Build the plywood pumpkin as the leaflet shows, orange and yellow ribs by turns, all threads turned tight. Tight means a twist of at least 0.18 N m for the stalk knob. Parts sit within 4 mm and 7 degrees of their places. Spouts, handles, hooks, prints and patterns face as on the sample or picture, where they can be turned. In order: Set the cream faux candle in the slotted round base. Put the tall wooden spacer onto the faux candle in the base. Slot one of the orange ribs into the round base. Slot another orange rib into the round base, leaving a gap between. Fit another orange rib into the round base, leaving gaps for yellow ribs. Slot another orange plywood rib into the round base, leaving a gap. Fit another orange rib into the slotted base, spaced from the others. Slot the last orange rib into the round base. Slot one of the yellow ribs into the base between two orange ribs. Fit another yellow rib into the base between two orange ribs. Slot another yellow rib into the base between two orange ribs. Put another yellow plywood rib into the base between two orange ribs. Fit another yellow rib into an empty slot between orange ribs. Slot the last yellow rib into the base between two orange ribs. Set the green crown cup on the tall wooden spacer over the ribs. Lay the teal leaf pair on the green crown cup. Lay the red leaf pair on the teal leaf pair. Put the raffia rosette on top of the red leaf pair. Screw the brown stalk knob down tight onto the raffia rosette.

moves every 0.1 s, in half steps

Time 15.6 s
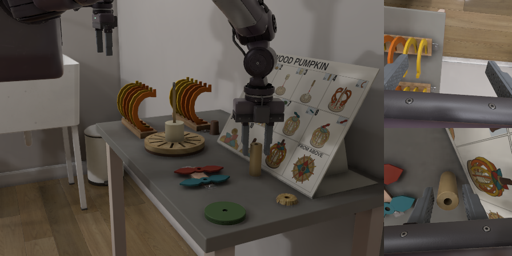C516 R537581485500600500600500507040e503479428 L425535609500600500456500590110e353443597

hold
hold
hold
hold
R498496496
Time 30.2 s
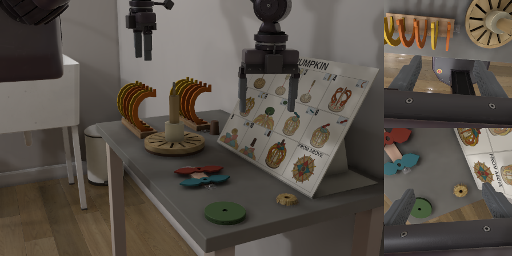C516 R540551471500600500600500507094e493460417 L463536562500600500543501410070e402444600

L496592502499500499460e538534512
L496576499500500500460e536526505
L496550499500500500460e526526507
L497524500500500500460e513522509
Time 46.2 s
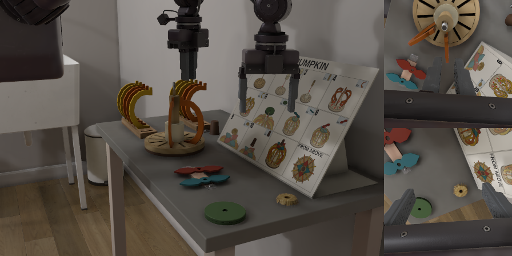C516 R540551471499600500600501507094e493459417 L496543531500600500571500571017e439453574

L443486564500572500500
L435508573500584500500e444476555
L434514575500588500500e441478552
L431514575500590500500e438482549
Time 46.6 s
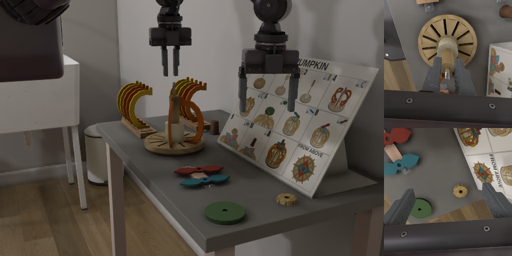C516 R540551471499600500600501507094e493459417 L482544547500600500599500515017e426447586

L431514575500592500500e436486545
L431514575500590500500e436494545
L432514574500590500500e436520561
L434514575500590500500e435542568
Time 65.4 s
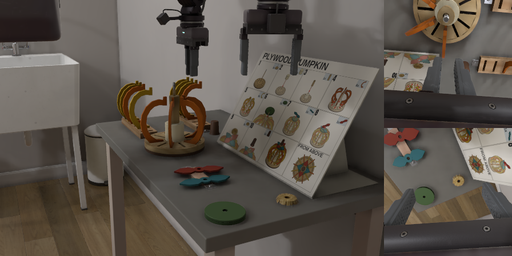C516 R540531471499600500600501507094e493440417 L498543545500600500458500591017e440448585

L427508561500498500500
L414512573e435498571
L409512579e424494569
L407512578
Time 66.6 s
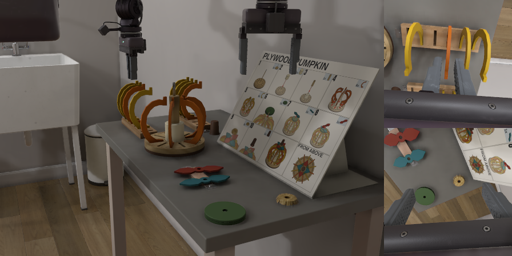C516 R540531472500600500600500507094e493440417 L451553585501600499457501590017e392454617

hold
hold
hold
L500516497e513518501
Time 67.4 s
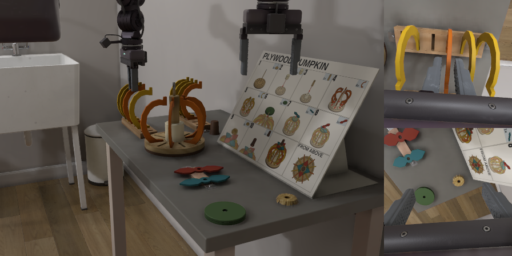C516 R540531472499600500600501507094e493440417 L452563585500600500457500590017e394461618

Le501508501
hold
L499498499
hold
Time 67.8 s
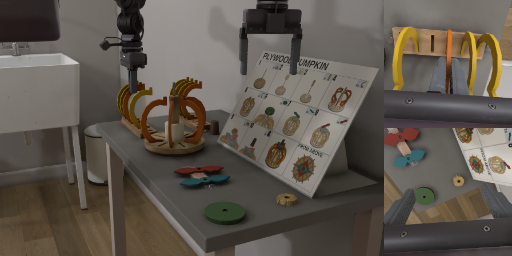C516 R540531471500600500600500507094e493440417 L451564585500600500457500590006e394462618

L499496499
L499484499
L499464499
L499434499
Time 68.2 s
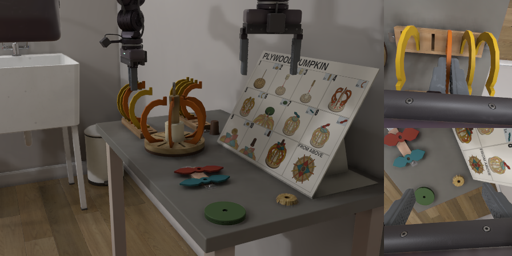C516 R540531472499600500600501507094e493440417 L452560585500600500457500590005e393461618

L499406499
L500384497e483442493
L501374493500504500500e489416482
L510382474500518500500e507406471
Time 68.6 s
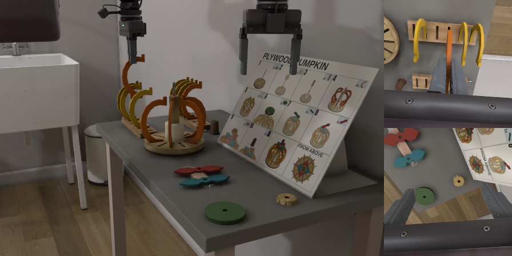C516 R540531472499600500600501507094e493440417 L452537584501600500458500591005e388449617

L523402453501534501500
L538448427501554501500
L554496406499570501500
L559534397499578501500
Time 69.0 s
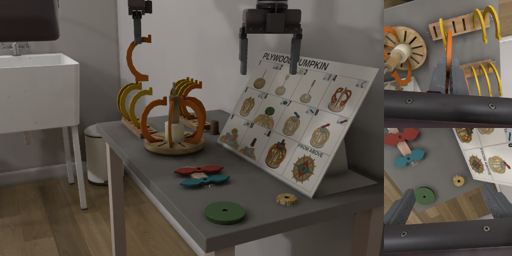C516 R540531471500600500600500507094e494440417 L460525569500600500496500600005e401437609

L556556397500576500500e616500447
L551570403500572497500e610508439
L546578412499566499500e601522440
L530594441499544499500e581542457
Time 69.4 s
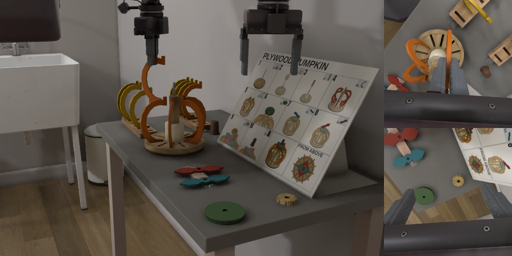C516 R540531471500600500600500507094e493440417 L472539548499600501549500587005e425438596

L514604472500522497500e557554475
L504584493498508496500e533548489
L499552501
L497522503
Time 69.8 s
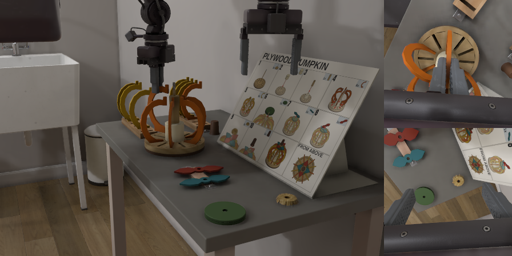C516 R540531471500600500600500507094e493440417 L474557544500600500557500582005e434448593

L496506502500500500500
hold
hold
hold
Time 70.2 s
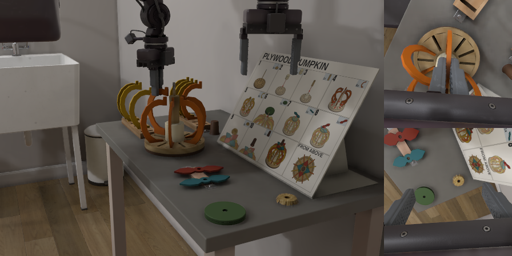C516 R540531471499600500600501507094e493440417 L474558544500600500558500582005e434448593

hold
L497500503
hold
L497498503
hold
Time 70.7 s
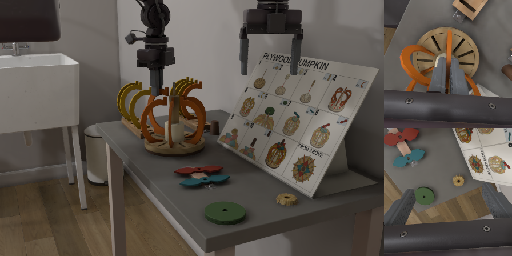C516 R540531471499600500600501507094e493440417 L474558545500600500557500582005e434448593

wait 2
L497500500
L496504502
L495508503
L496508502
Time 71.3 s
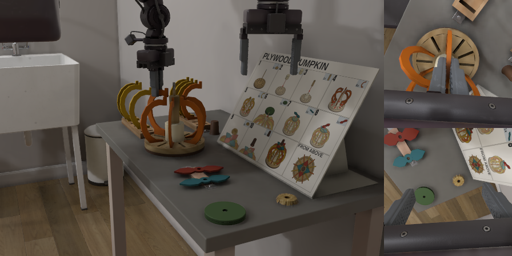C516 R540531471499600500600500507094e493440417 L474559545500600500557500582005e434449593

L497508500
L497510500
L497510500
L497510500
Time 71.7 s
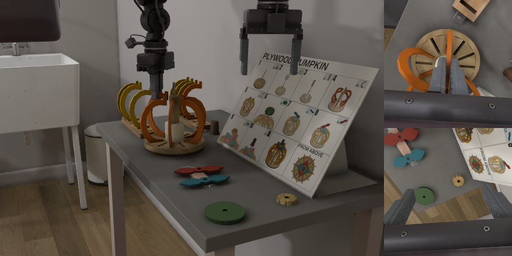C516 R540531471499600500600500507094e493440417 L474561545500600500557500582005e434450593

L499508501
L497508503
L496506502
hold
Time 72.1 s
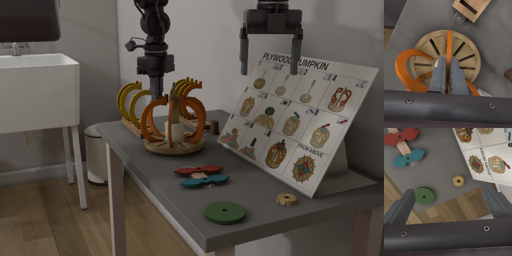C516 R540531471499600500600500507094e493440417 L474563545500600500558500582005e435452593

L497500500
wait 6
L497498500500500500512
hold
hold
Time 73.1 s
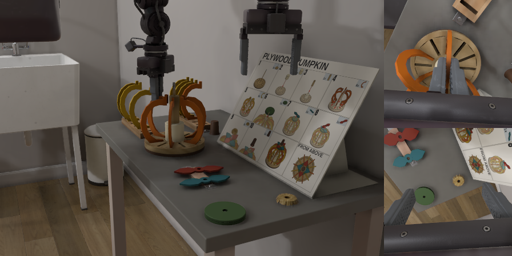C516 R540531471499600500600501507094e493440417 L474563545500600500557500582005e435452593

hold
hold
hold
L497494503
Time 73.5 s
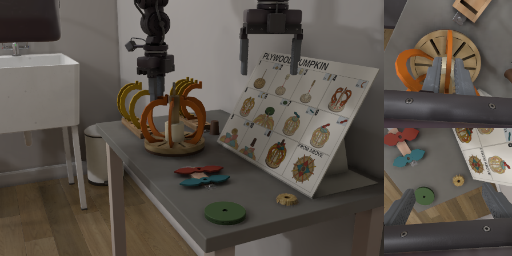C516 R540531471499600500600500507094e493440417 L474563545500600500557500582017e435452593

L497482503
L497464503500498500500
L502442507500496500500
L509440524500486500500
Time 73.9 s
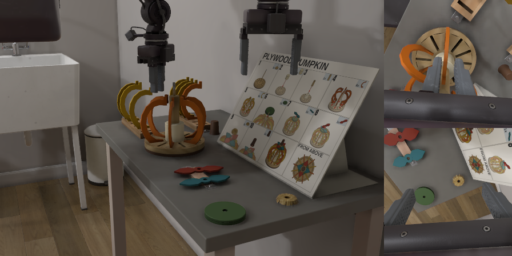C516 R540531471499600500600501507094e493440417 L474555546500600500556500583017e432448594

L520460553500470500500
L533484580500454500500e476498521
L543496599500444500500e480504520
L549498607500440500500
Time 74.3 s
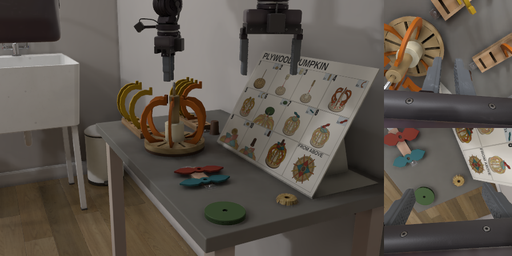C516 R540531471499600500600501507094e493440417 L483550565500600500522500598017e427446599

L548500609500438500500
L546500608501438499500
L546498605501438499500
L540500597500444500500
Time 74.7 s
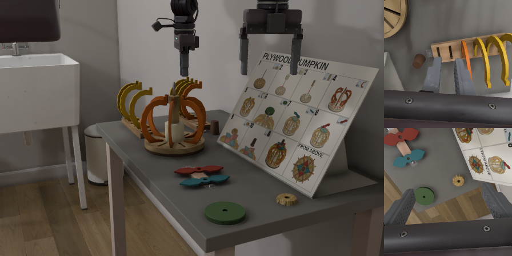C516 R540531471500600500600500507094e493440417 L494550588500600500475500597017e426451602

L532502576500456500500e522516487
L523506552501470499500
L510516525501484499500
L500520506
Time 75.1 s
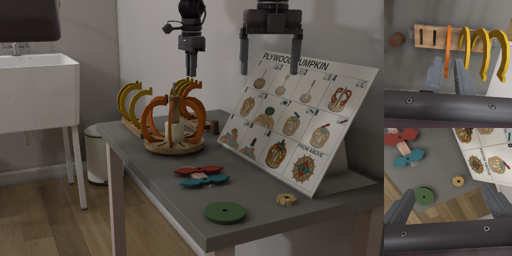C516 R540531471500600500600500507094e493440417 L498553598500600500456500590017e428454601

L497510500
L497502500
hold
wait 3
L497498497
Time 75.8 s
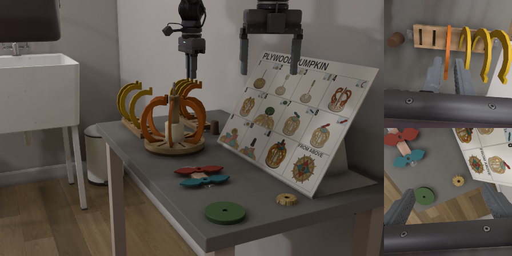C516 R540531471499600500600500507094e493440417 L498554598500600500457500590017e429455601

hold
L497498497
hold
hold
L497518500
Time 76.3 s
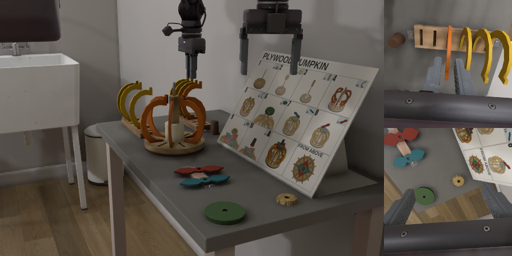C516 R540531471500600500600500507094e493440417 L498554597500600500457500590017e429455601

L497538500
L496546499
L497542500500500500483e510538498
L497526500
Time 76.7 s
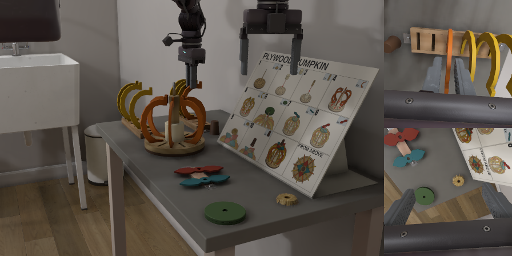C516 R540531471499600500600500507094e493440417 L498563597500600500457500590017e430461600

hold
hold
hold
hold
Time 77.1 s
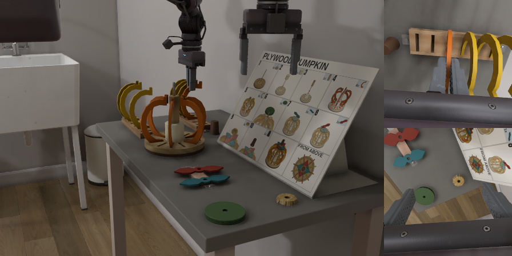C516 R540531471500600500600500507094e493440417 L498564597500600500457500590005e430462600

L497496500
L497484500
L496472499500502500500
L495468493500508500500
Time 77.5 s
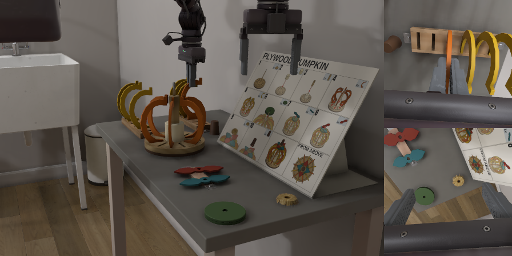C516 R540531471499600500600501507094e493440417 L498560597500600500458500591005e430461601

L492472485500520500500
L490480469500540500500
L486488453500562500500
L485490439500578500500
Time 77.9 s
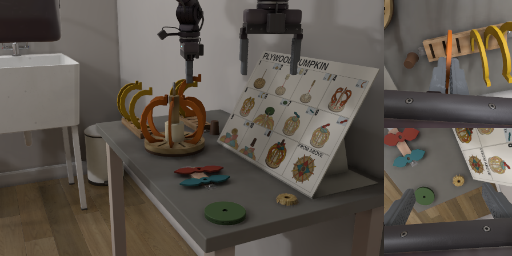C516 R540531471499600500600500507094e493440417 L496556589500600500494500600005e429457601

L483490432500586500500e509470484
L483490432500590500500e513468479
L481490430500590500500e514472478
L481492430499590501500e516484479
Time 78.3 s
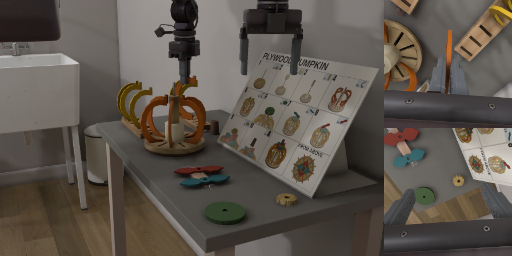C516 R540531471499600500600500507094e493440417 L493555574500600500558500581005e430450597

L483490432499590501500e515494484
L483490432500590500500e514490481
L482490433499588499500e517480472
L483490437499584499500
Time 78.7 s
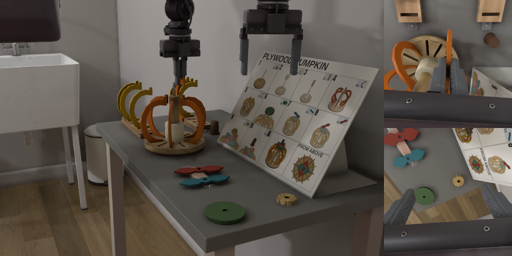C516 R540531471499600500600501507094e493440417 L490553559500600500596500527005e433446593

L485492444500574500500
L488502460500552500500
L491514476500532500500
L495524490
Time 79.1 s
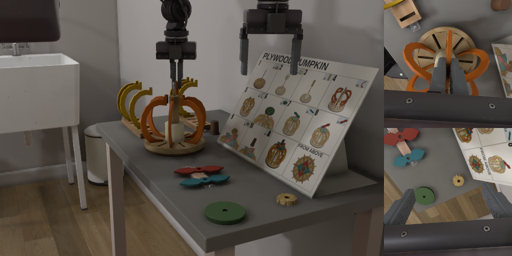C516 R540531471499600500600500507094e493440417 L488554551500600500600500492005e436444588

L497528500499504499500
L496518502
L497506500
hold
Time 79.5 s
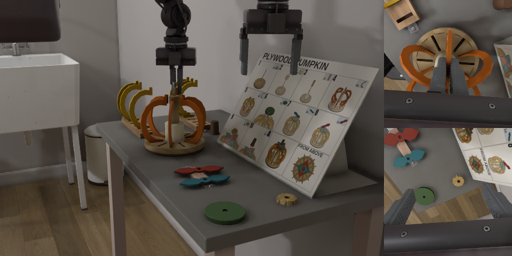C516 R540531471499600500600500507094e493440417 L488558551500600499600500491005e437447589

hold
hold
L499500504
L498504506
